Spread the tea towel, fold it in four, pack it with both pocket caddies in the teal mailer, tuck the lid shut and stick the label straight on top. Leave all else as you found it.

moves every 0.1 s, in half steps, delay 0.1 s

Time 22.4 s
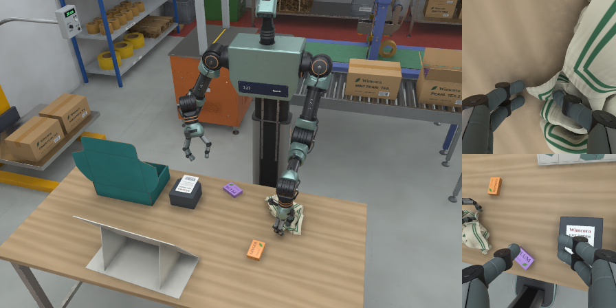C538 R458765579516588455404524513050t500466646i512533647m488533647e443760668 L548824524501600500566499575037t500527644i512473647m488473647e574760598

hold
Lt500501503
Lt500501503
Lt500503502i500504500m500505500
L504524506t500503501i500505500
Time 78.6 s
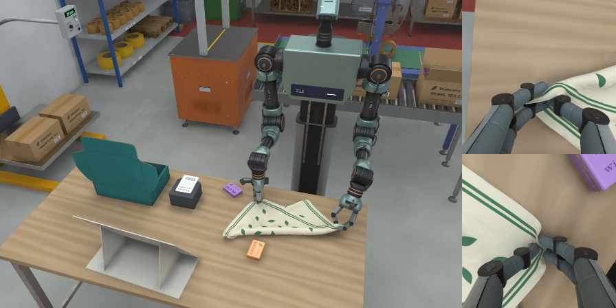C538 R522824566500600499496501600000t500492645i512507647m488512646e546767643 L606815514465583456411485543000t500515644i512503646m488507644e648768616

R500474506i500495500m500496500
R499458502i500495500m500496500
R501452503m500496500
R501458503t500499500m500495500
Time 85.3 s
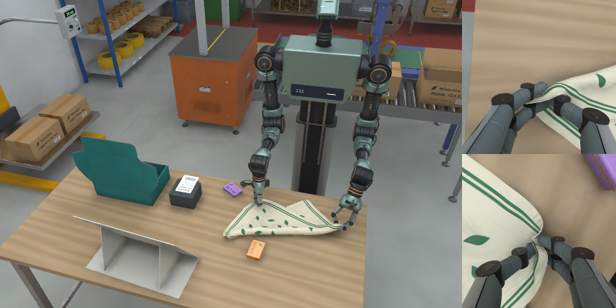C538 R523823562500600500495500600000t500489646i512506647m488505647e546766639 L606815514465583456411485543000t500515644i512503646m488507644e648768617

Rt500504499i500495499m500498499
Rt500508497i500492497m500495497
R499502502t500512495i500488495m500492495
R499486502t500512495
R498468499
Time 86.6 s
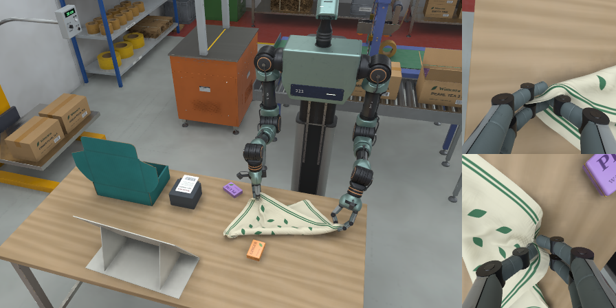C538 R521811560506599488495513599000t500491645i512505647m488504647e542767642 L605815514465583456411485543000t500515644i512503646m488507644e648768617

hold
hold
R499500502
hold
R499500502
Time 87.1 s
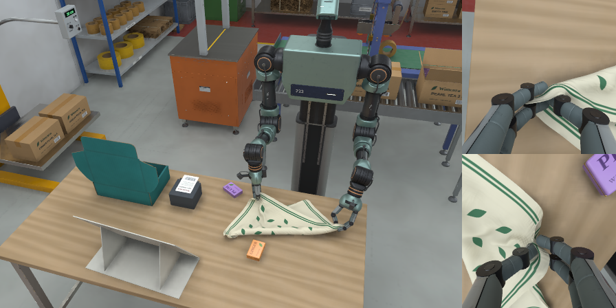C538 R521811560506599488495513599000t500491645i512505647m488504647e542767642 L605815514465583456411485543000t500515644i512503646m488507644e648768617

hold
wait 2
R499476491492486504500 L499474497500502500500
R494452479483470507500 L496446492500506500500
R493426466473456510500 L494416485500508500500
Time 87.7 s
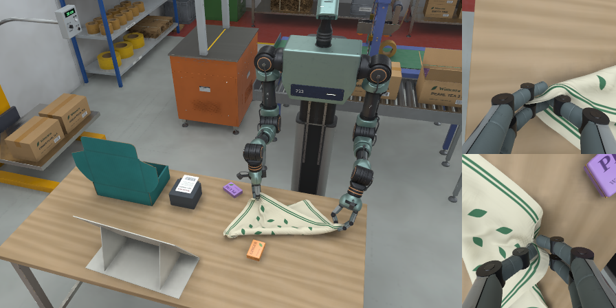C538 R521810559505599486492514599000t500491645i512505647m488504647e542767642 L605813514465583456411485543000t500515644i512503646m488507644e648768616

R490414461468448513500 L493402483502510501500
R489404456466442514500 L494392481501510503500
R488402454465440516500 L494390481501510503500
R487402456468442521500 L493394483497510501500
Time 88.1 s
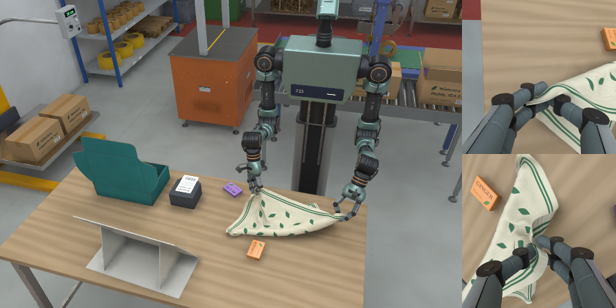C538 R519792550506594466455532583000t500491645i512505647m488504646e538767640 L604793510461582459414484549000t500515644i512503646m488507644e649767607

R489400458468444525500 L491394482491508501500
R491398459470448534500 L492394485485506501500
R492400461470450540500 L494396487480506502500
R494400462469452542500 L494400487477504501500
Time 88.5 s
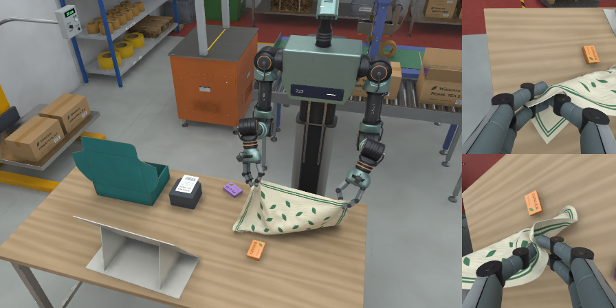C538 R516770540506585448420535548000t500491645i512505647m488504646e532766633 L602770506458580456417487555000t500515644i512503646m488507644e647765596

R493400464471452543500 L494400485477504501500
R491406465472456539500 L494406487478504501500
R491422470476462534500 L495420490483504501500
R495440477483472526500 L496440492487502500500
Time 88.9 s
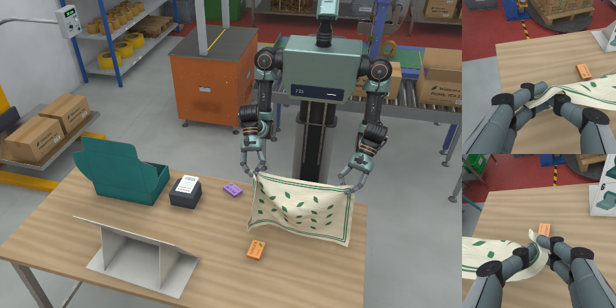C538 R515749531503574432402514511000t500491645i512505647m488504646e530763624 L601750503456571445419496559000t500515644i512503646m488507644e644763589

R498458487488480517500 L497458495489502501500
R499478496493490508500 L500478500
R500492500
hold
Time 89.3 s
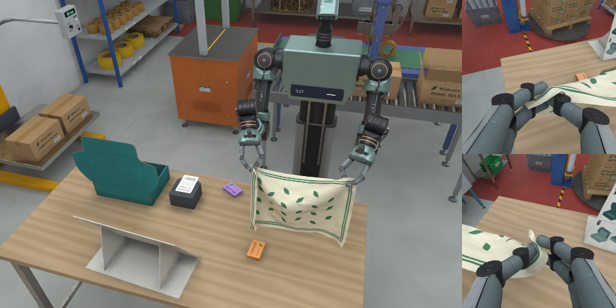C538 R514740527504567426400500494000t500491645i512505647m488504646e526761620 L600740501455567441420500560000t500515644i512503646m488507644e642761585

L499498502
hold
hold
hold
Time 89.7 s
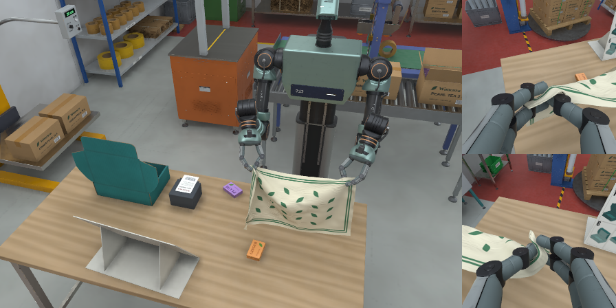C538 R514740527504567426400500495000t500491645i512505647m488504646e526761620 L600740501455567441420500560000t500515644i512503646m488507644e642761585

hold
hold
hold
hold
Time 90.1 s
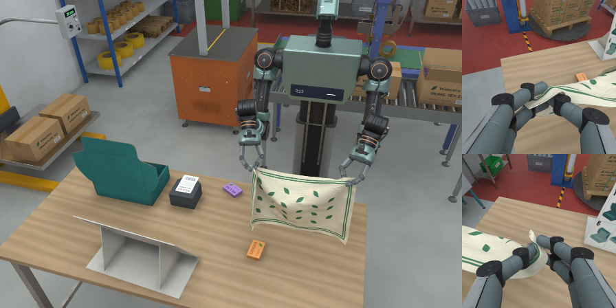C538 R514740527504567426400500495000t500491645i512505647m488504646e526761620 L600740501455567441420500560000t500515644i512503646m488507644e642761585

hold
hold
hold
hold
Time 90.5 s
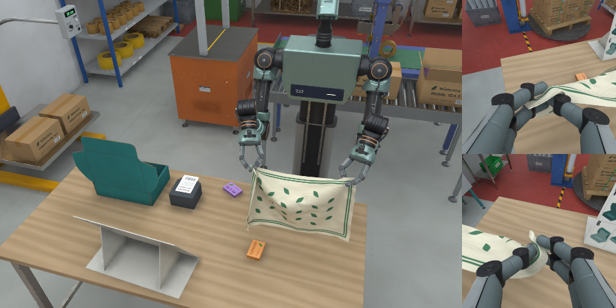C538 R514740527504567426400500495000t500491645i512505647m488504646e526761620 L600740501455567441420500560000t500515644i512503646m488507644e642761585

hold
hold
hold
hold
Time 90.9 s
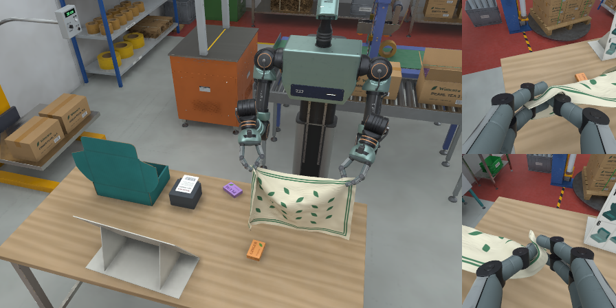C538 R514740527504567426400500495000t500491645i512505647m488504646e526761620 L600740501455567441420500560000t500515644i512503646m488507644e642761585

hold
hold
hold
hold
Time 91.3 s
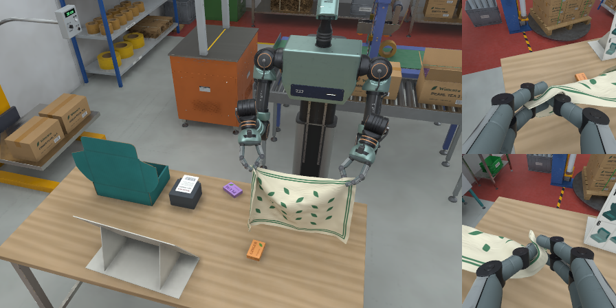C538 R514740527504567426400500495000t500491645i512505647m488504646e526761620 L600740501455567441420500560000t500515644i512503646m488507644e642761585

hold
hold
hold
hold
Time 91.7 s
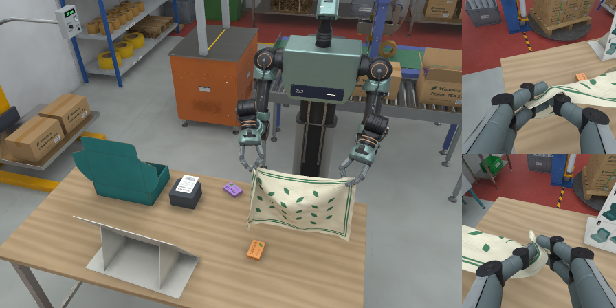C538 R514740527504567426400500495000t500491645i512505647m488504646e526761620 L600740501455567441420500560000t500515644i512503646m488507644e642761585

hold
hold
R492504485498510489500 L498504482487516487500
R484512467498520474500 L494512462474534472500
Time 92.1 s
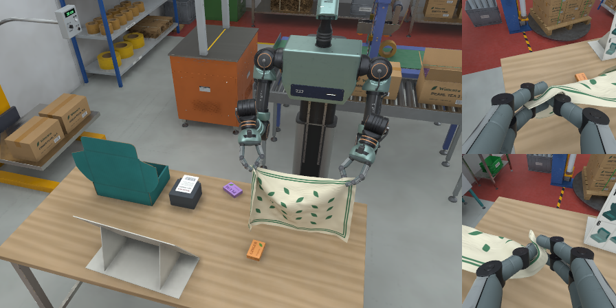C538 R513740527504567426400501496000t500491645i512505647m488504646e525761620 L600740501455567441421502561000t500515644i512503646m488507644e642761585

R475518449498528461500 L491520444463548460500
R472522440496534454500 L488524435455556453500
R472528444495538452500 L491528438451562450500
R478532459495538452500 L497530453451564450500
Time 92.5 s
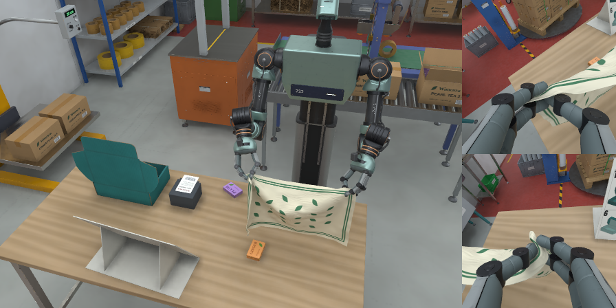C538 R509744517506565424404526514000t500491645i512505647m488504646e520759619 L598744490454564439448536578000t500515644i512503645m488507644e644759582

R487540487500528458500 L506540483455562453500
R498552518506520462500 L513552511457564454500
R504560544508516465500 L519560538460564455500
R512564559508514465500 L524564554462562456500
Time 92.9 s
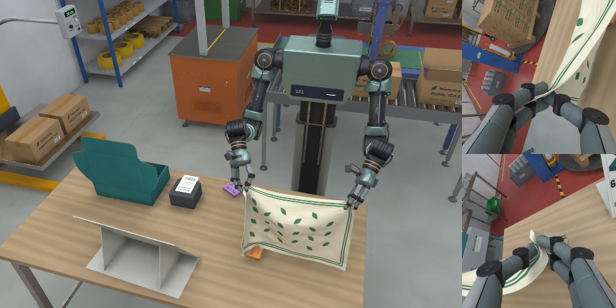C538 R506754512510563423423554534000t500491645i512505647m488504646e517760622 L598754484448562441505571571000t500515644i512504645m488507644e651760582

R515564568508512471500 L524564565469552462500
R517562573508512477500 L526562572475540468500t500494498
R523558577508512482500 L525558576482528477500
R526558580507512485500 L526558580486522480500
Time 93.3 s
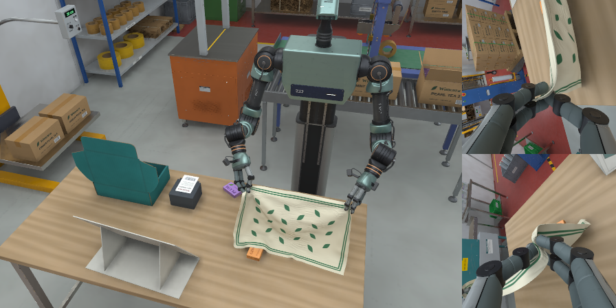C538 R509768526516564425440567545000t500491645i512504647m488504646e514764640 L603768497444564448549577542000t500514644i512504645m488507644e662764595

R524556580506510489500 L524556580489518484500
R523558582506510489500 L523558582490516486500
R524558578505508491500 L524558578494510492500
R523560575503506492500 L523560575
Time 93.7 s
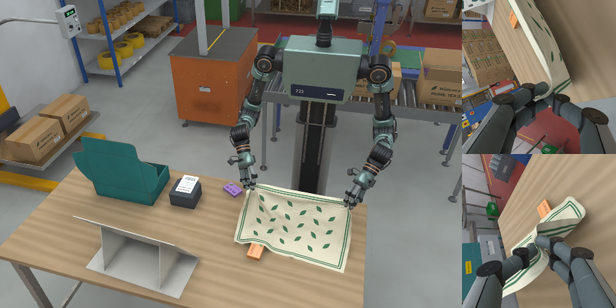C538 R514781543517566427451570553000t500491645i512504647m488504646e517765661 L608781514445567449563573527000t500514644i512504645m488507644e671765614

R523564577503506492500 L524566578
R523564577502506494500 L523564575
R522560573502504494500 L522560573
R522554566501504496500 L519554568
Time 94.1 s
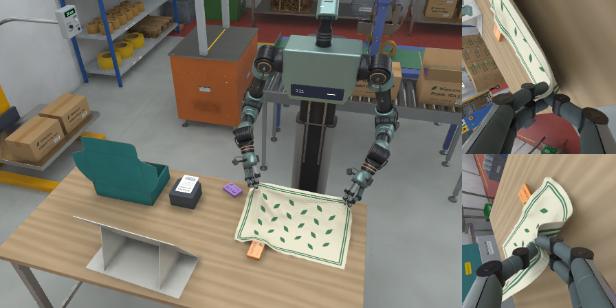C538 R519796562517567428458571556000t500491645i512504647m488504646e523760684 L614796532445567450565572525000t500514644i512504645m488507644e679760636

R519550561501502498500 L519550561
R518548559 L519546557
R516546558 L519544557
R516542554 L517544556
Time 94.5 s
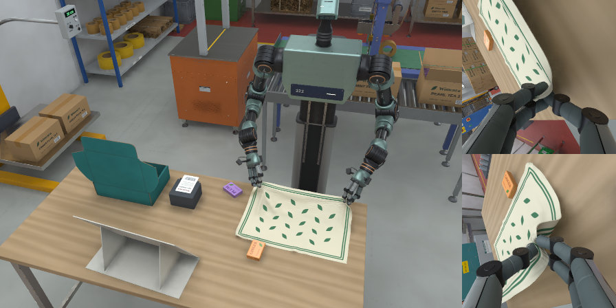C538 R523806573517567428460572557000t500491645i512504647m488504646e527756693 L618806544445567450565572526000t500514644i512504645m488507644e681756645

R514542551 L514542551
R513538542 L512538540
R506530519 L506530519
R499524496 L499526497
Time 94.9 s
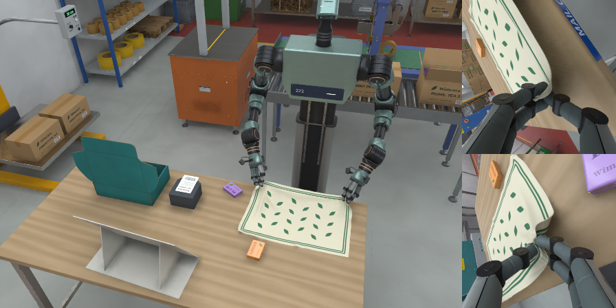C538 R526815584517567428460572557000t500491645i512504647m488504646e531752700 L621814555445567450565572525000t500514644i512504645m488507644e682752654

R496522482 L495520484
R494518481 L494518481
R498510489 L496510488
hold
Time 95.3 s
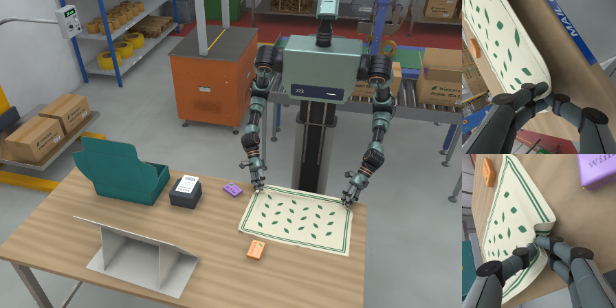C538 R526820582517567428460572557000t500491645i512504647m488504646e532754697 L620819553445567450565572525000t500514644i512504645m488507644e679754652

hold
R499498502 L502498501498500499500
hold
L500500500
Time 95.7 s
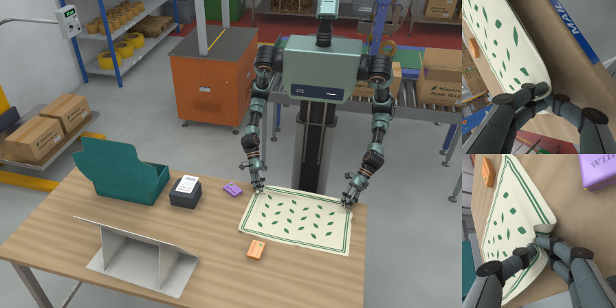C538 R526820581517567428460572557000t500491645i512504647m488504646e532754697 L620820552445567450565572525000t500514644i512504645m488507644e679755652

hold
hold
L500500500
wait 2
Ri500491496m500492497 Li500504497m500502499
Rt500502498i500500498m500501499 Lt500501499i500495500m500492501
Rt500487500i500516500m500517500 Lt500512501i500478502m500476503
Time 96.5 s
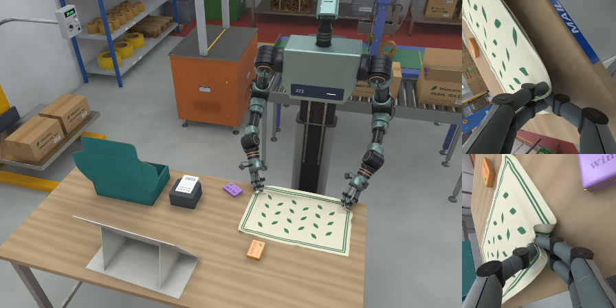C538 R526820581517567428460572557000t500491645i512504647m488504646e532754697 L620820552445567449565572525000t500514644i512504645m488507644e678755652

Rt500477500i500526500m500523500 Lt500519502i500466502m500465503
Rt500477501i500525501m500525501 Lt500518502m500472502
Ri500517500m500518500 Li500480500m500479500
R500500500m500513501 Lt500509501
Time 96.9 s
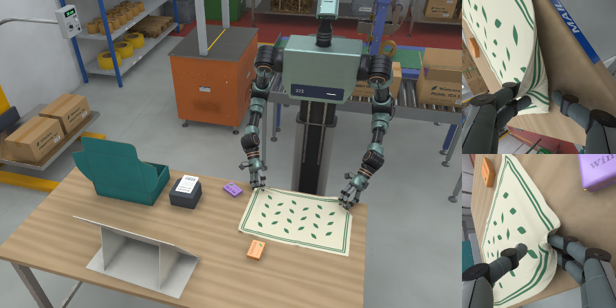C538 R525820581517567428460572557034t500472645i512525647m488522646e532754697 L620820552445567449565572525032t500526644i512477647m488478647e678755652

Rm500512501 Lt500510502
Rm500513501 Lt500511502i500498500
Rm500514500 Lt500512502
Rm500514500 Lt500513502
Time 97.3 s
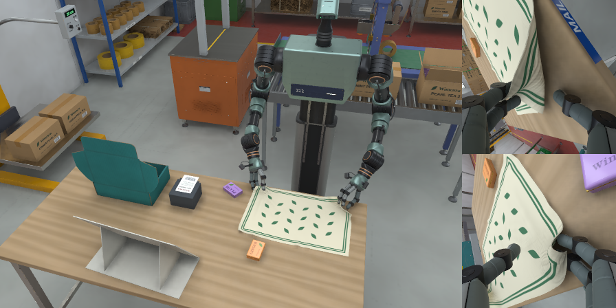C538 R526819581517567428460572557047t500466645i512533646m488528645e532754697 L620819552445566449565572525044t500529645i512467647m488467646e678755652

R499506502m500515501 Lt500514501
Rm500515501 L502506501t500515501
Rm500516501 Lt500516501
Rm500517501 Lt500516502
Rm500518501 Lt500517502
Rm500519501 Lt500517502
Lt500518502
Rm500520502 Lt500519502
Rm500520502
R498508506m500521502 L505508504t500520502
R496504520m500521501 L516506514
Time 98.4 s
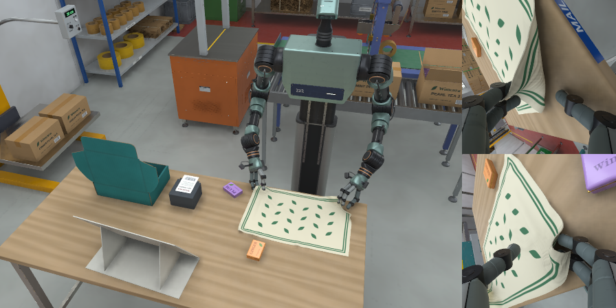C538 R526819581517567427460572557048t500466645i512533646m488530646e532754696 L620819552445566449564572525047t500531645i512467647m488467646e678755652

R492500535m500522501 L527502526t500520501
R492496544 L533498532503500499500
R492486542m500520501 L530488531
R495462526 L519462519
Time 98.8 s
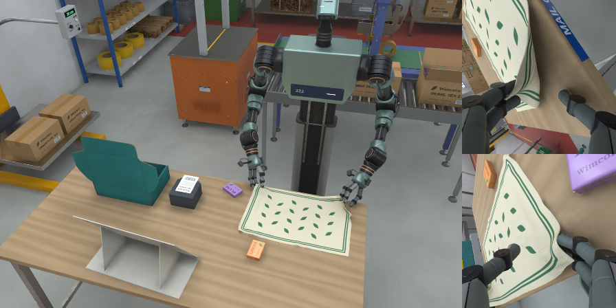C538 R524817587517567428460572557052t500466645i512533646m488537647e526749703 L625817556445567449565572525054t500538646i512467647m488467646e687749654

R498438506499496502500m500511500 L505440504502498501500t500509500
R495430484501480515500m500493500 L494432485513492500500t500494500
R491438470505460529500m500485499 L490438473525482500500t500486500
R489456465507440542500m500484499 L491454465537472502500t500486500
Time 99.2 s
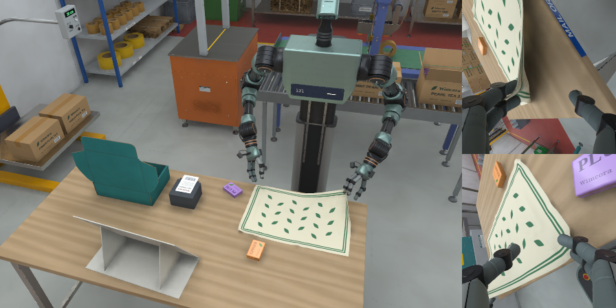C538 R523807589518568429453569555058t500466645i512533646m488550647e518745706 L626807557447569451564571530064t500549646i512467647m488467646e693746653

R488468466508426551500 L491466465546466503500t500491499
R488476466509424556500m500495500 L491474465547464503500
R487474464508420558500 L491476463547464503500
R485474457509418554500 L492474455548464501500
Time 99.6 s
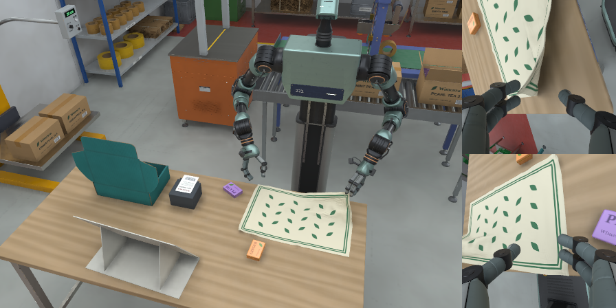C538 R521799582523580444412542523050t500466645i512533646m488534647e508751694 L624799550456581462552558563051t500535646i512467647m488467646e690754641

R482472447511418548500 L491472446547464499500
R474468432511412542500 L486468430546460496500
R471466425511410535500 L483468420542460493500
R469468424509414528500 L481468420539462490500
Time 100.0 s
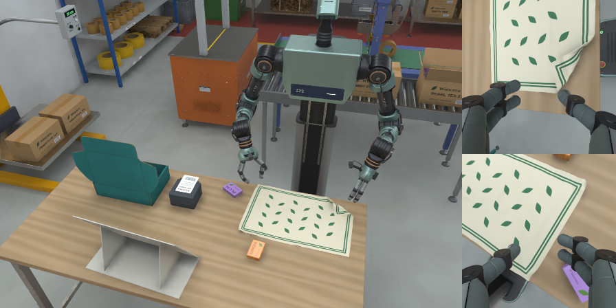C538 R517793571521591464406508466050t500466645i512533646m488533647e513763667 L622793539464591481530531590050t500534645i512467647m488467646e677764618

R474476434508424520500 L483474431533466490500
R479480449506438515500 L486478447524472491500
R488484466503456509500 L493484466517482493500
R494490485501478504500 L498490487508490496500
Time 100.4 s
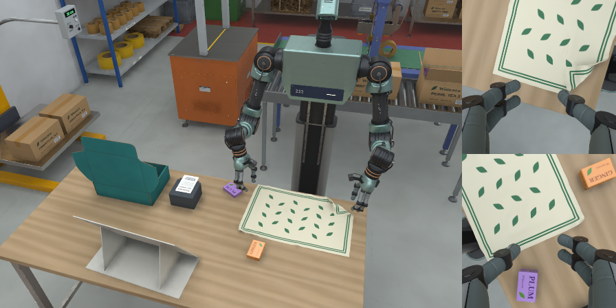C538 R511788556522596482439499421050t500466645i512533646m488533647e515764638 L618788523473596496507506600050t500534645i512467647m488467646e659764594

hold
L501498503
R501498503499500502500
hold
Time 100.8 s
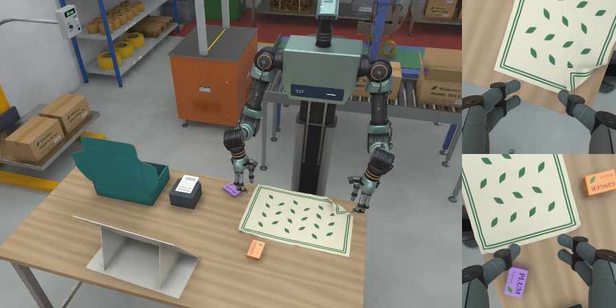C538 R510787554521596484447498415050t500466645i512533646m488533647e516763634 L618787521474597499502502600050t500534645i512467647m488467646e656763591

R500500500500500500500
hold
L500502506500504500500t500504500i500495500m500495500
L495520521496520501500t500510500i500490500m500490500
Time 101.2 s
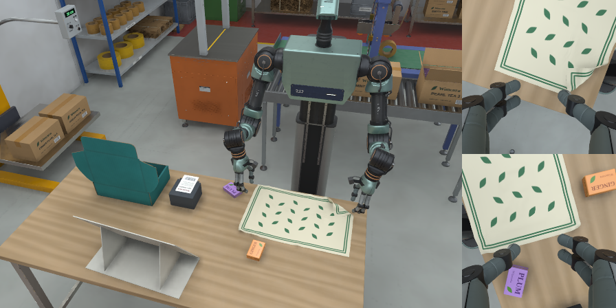C538 R510788554521597485447498415050t500466645i512533646m488533647e516763633 L618787521474597499502502600050t500534645i512467647m488467646e656763591

L487542540490540499500
L480564559488558492500t500506500
L476576570490572486500
L474580571495576484500
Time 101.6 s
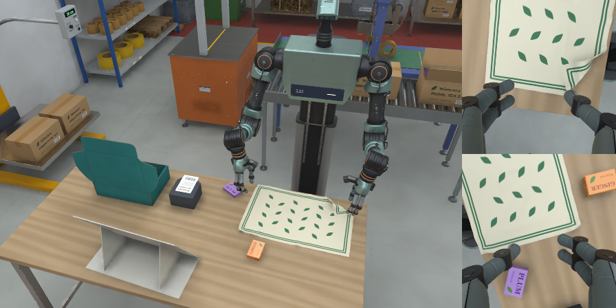C538 R510787554521597484447498415050t500466645i512533646m488533647e516763633 L615796528476597500529507596068t500543645i512458647m488458646e652766600

L477570562501570484500
R502498501 L485558545503552491500
L493546527503532499500
L501542515503516503500
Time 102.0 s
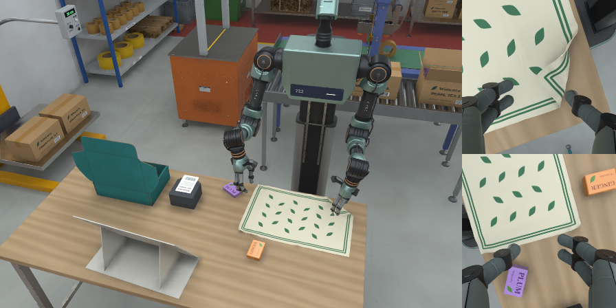C538 R510788554521596484447498415050t500466645i512533646m488533647e516763633 L611812541488599508571503570069t500544645i512458647m488458646e639767612

L505538510502504501500
L511530510501500496500
L516522514502500494500
L523510520503502492500
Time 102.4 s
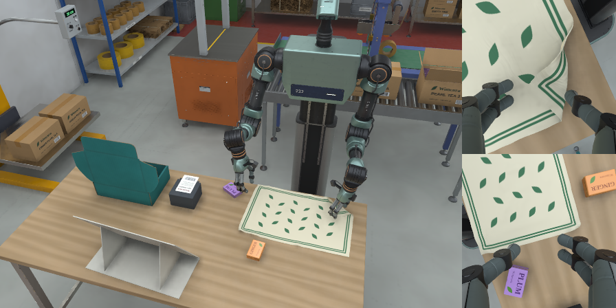C538 R510787554521597484447498415050t500466645i512533646m488533647e516763633 L612820544489599511576501565069t500544645i512458647m488458646e640767614

L528502524501502492500
L530496525501502492500
L530496525501500492500
L530494525501500492500
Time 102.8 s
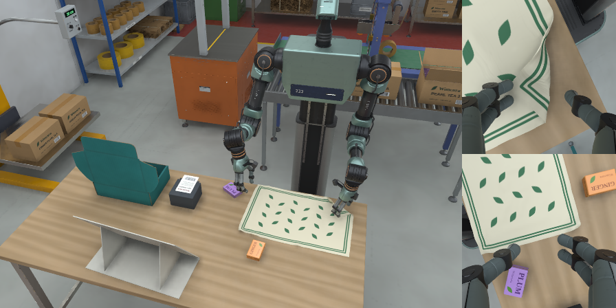C538 R510787554521596484447498415050t500466645i512533646m488533647e516763633 L617821549495599512577496564069t500544645i512458647m488458646e642768618

L529490527498502493500
L533486528497502497500
L534486530496500501500
L536494531494500500500
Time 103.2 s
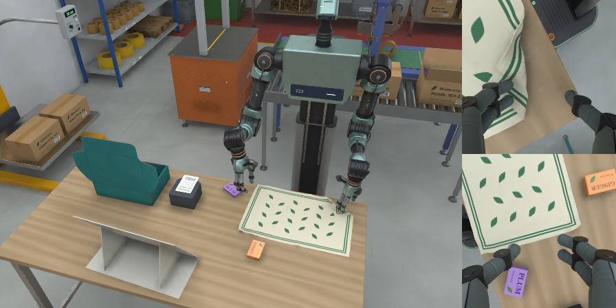C538 R510788554521597484447498415050t500466645i512533646m488533647e516763633 L623820554500599511577493564069t500544645i512458647m488458646e645768624

L536502531494500500500
L535510529493500502500
L535514529493500502500
L535514529496500501500
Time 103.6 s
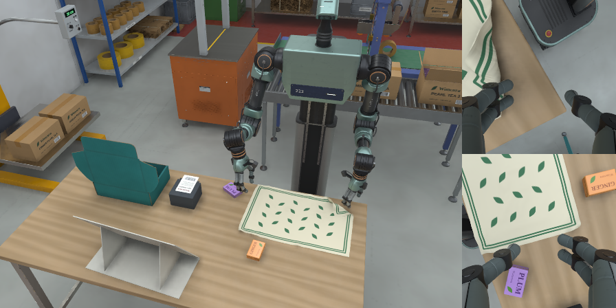C538 R510787554521597484447498415050t500466645i512533646m488533647e516763633 L631820560499600506577497564069t500544645i512458647m488458646e654767633

L535510529496500501500
L530498525494500506500
L523482520490500509500
L504452506483500518500
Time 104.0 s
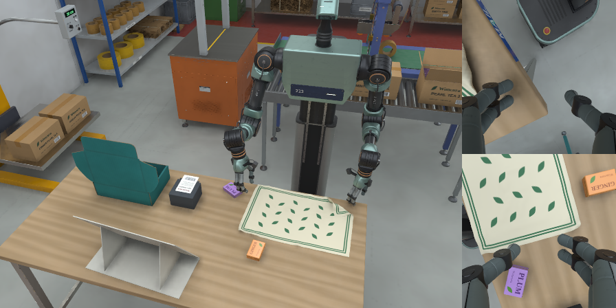C538 R510787554521597484447498415050t500466645i512533646m488533647e516763633 L638822566497600502577501564069t500544645i512458647m488458646e666763639

L490430492477500524500
L485432489480500523500
L486448491485500518500
L493474496492500510500
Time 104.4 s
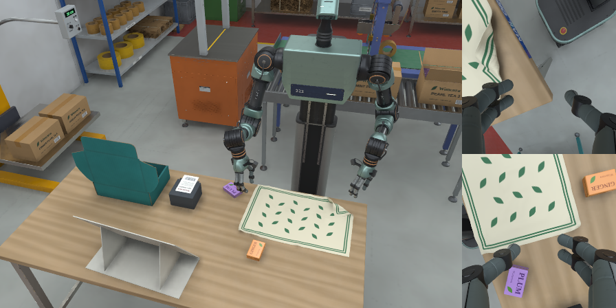C538 R510787554521597484447498415050t500466645i512533646m488533647e516763633 L637810565483598488575521562069t500544645i512458647m488458646e682757642

L498490499
hold
hold
hold
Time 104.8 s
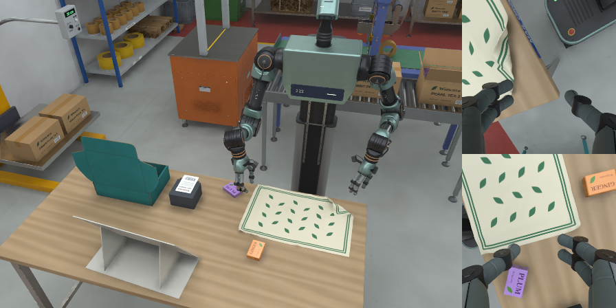C538 R510787554521597484447498415050t500466645i512533646m488533647e516763633 L636806564478596485574526562069t500544645i512458647m488458646e687755642

hold
B500496500
B500484500
B500467500
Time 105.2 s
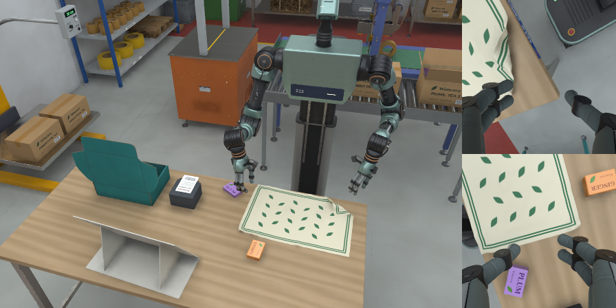C538 R509787554520597485447498415050t500466645i512533646m488533647e513763634 L634807564478596485574526562069t500544645i512458647m488458646e685755642

B500454500
B500450501
B500455501
B500468500
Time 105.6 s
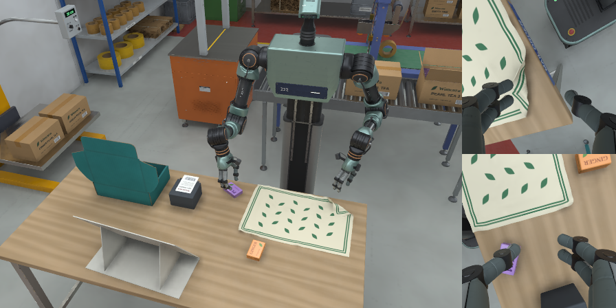C538 R490788560521596484447498415050t500466645i512533646m488533647e498763638 L616806570479597485574526562069t500544645i512458647m488458646e669755647

B500484500
hold
hold
hold
